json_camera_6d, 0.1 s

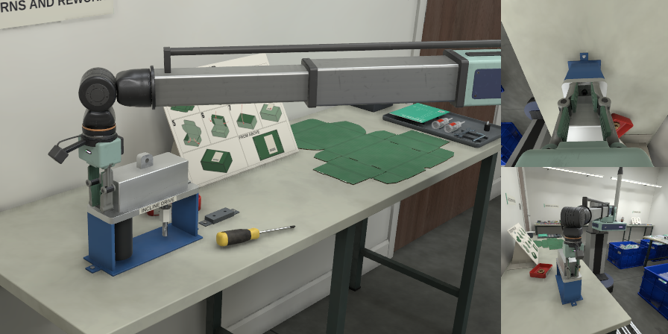R -295 66 1539, -5 93 37, -73 -29 62, 22. Camera 1581, 5 -93 -38
{"arm": {"position": [-0.295, 0.066, 1.539], "rotation": [-0.682, 0.243, -0.690, -0.730, -0.289, 0.620], "gripper": 0.022}}

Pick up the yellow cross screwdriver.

{"arm": {"position": [-0.294, 0.046, 1.531], "rotation": [-0.682, 0.242, -0.690, -0.730, -0.289, 0.620], "gripper": 0.056}}
